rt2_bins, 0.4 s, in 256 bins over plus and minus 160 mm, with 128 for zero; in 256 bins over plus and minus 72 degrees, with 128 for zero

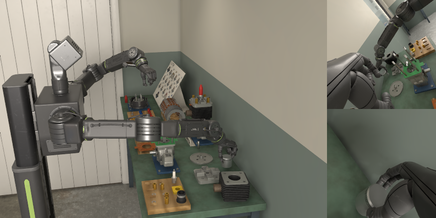R 743 -124 67, 8 2 -100, 95 31 9, 40, tips 13 10 104, 20 63 106, 5 63 105, -8 34 50, -18 34 45. L 449 230 312, 11 -29 -95, -36 88 -31, 20, tips 14 -17 90, 14 -62 92, 5 -36 62, -8 -34 55, -18 -33 50. Base. Camera 236 -1392 776, 16 93 -34, 98 -18 -2

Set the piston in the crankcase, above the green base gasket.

0 128 127 129 128 128 128 174 128 128 128 128 128 128 128 128 128 128 129 127 128 129 128 128 128 128 128 128 128 192 128 128 128 128 128 128 128 128 128 128 128 128 128 128 128 128 128 128
